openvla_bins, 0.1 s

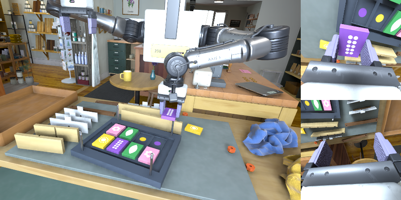R -259 -259 644, -6 92 39, -98 -13 17, 94. L 74 41 650, -5 92 39, -95 -16 25, 48. Base. Camera 454, 6 -92 -39

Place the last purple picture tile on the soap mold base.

128 128 128 128 128 128 255 117 138 127 127 133 131 109 128 128 128
